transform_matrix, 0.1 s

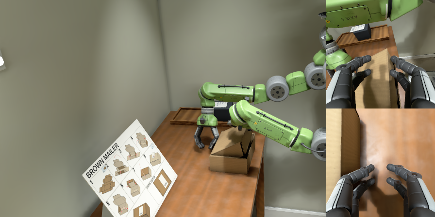R 611 -46 804, 0 37 -93, 100 -1 0, 27, tips 18 -21 147, 18 22 146, -18 22 146, -18 -22 147. L 437 -37 934, 13 -81 -57, -98 0 -22, 43, tips 19 30 147, 18 -29 147, -18 -30 147, -18 30 146. Base. Camera 189 1411 1638, 36 -85 -38, -93 -34 -12
right matrix: 0.013 1.000 0.003 0.611 0.928 -0.014 0.372 -0.046 0.372 -0.002 -0.928 0.804; gripper: 0.027; thumb: 0.018 -0.021 0.147; index: 0.018 0.022 0.146; middle: -0.018 0.022 0.146; ring: -0.018 -0.022 0.147
left matrix: -0.179 -0.976 0.126 0.437 -0.585 0.002 -0.811 -0.037 0.791 -0.219 -0.571 0.934; gripper: 0.043; thumb: 0.019 0.030 0.147; index: 0.018 -0.029 0.147; middle: -0.018 -0.030 0.147; ring: -0.018 0.030 0.146
base: 0.000 0.000 0.000

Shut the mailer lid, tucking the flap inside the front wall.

right matrix: 0.010 1.000 0.007 0.609 0.928 -0.011 0.372 -0.046 0.372 0.003 -0.928 0.803; gripper: 0.033; thumb: 0.019 -0.027 0.147; index: 0.018 0.022 0.147; middle: -0.018 0.022 0.147
left matrix: -0.188 -0.973 0.132 0.439 -0.586 0.003 -0.811 -0.037 0.788 -0.230 -0.570 0.933; index: 0.018 -0.030 0.147; middle: -0.018 -0.030 0.146; ring: -0.018 0.013 0.143
